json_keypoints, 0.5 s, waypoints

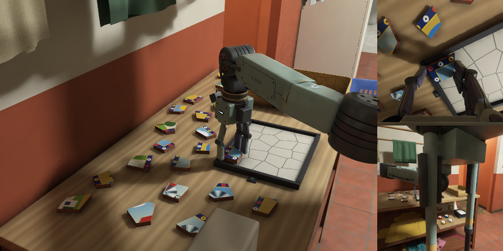R 727 -76 43, 1 0 -100, -71 -71 -1, 60. Base. Camera 707 776 560, 14 -87 -47, -99 -16 0
{"arm": {"points": [726.0, -76.2, 162.6, 754.7, -47.8, 42.8, 698.5, -104.1, 42.3]}, "base": [0.0, 0.0, 0.000]}

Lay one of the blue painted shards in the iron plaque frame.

{"arm": {"points": [726.1, -76.2, 154.3, 752.9, -49.8, 34.5, 700.7, -102.1, 34.1]}}
